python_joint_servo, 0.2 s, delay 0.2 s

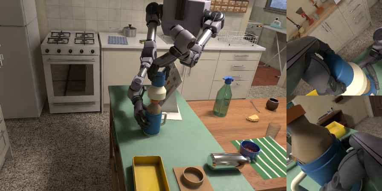R joints 35 -16 41 61 -37 -10, 638 100 899, 0 91 -42, 100 0 0, 92, tips 15 -4 124, 26 104 125, 5 101 126, -16 100 122, -38 93 107. L joints 50 -10 82 21 -106 -38, 638 109 1152, 0 0 -100, -57 82 0, 58, tips 16 -11 124, 24 -84 126, 5 -84 126, -13 -77 122, -34 -78 110. Torso joints 556. Base. Camera 1598 484 1582, -80 -38 -46, -46 88 8
right.servo_j([0.610, -0.273, 0.717, 1.057, -0.647, -0.180])
right.gripper.move(0.092)
right.move_thumb(0.015, -0.004, 0.124)
right.move_index(0.026, 0.104, 0.125)
right.move_middle(0.005, 0.101, 0.126)
right.move_ring(-0.016, 0.100, 0.122)
right.move_little(-0.038, 0.093, 0.107)
left.servo_j([0.873, -0.177, 1.437, 0.370, -1.844, -0.665])
left.gripper.move(0.058)
left.move_thumb(0.016, -0.011, 0.124)
left.move_index(0.024, -0.084, 0.126)
left.move_middle(0.005, -0.084, 0.126)
left.move_ring(-0.013, -0.077, 0.122)
left.move_little(-0.034, -0.078, 0.110)
torso.move(0.556)
base.move(0.000, 0.000, 0.000)

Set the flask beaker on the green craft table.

right.servo_j([0.526, -0.214, 0.930, 0.988, -0.763, -0.052])
right.gripper.move(0.096)
right.move_thumb(0.015, -0.013, 0.123)
right.move_index(0.026, 0.106, 0.125)
right.move_middle(0.005, 0.105, 0.126)
right.move_ring(-0.016, 0.106, 0.121)
right.move_little(-0.039, 0.102, 0.103)
left.servo_j([0.876, -0.049, 1.443, 0.439, -1.826, -0.606])
left.gripper.move(0.044)
left.move_thumb(0.017, -0.035, 0.120)
left.move_index(0.023, -0.069, 0.124)
left.move_middle(0.005, -0.075, 0.124)
left.move_ring(-0.014, -0.076, 0.122)
left.move_little(-0.035, -0.077, 0.110)
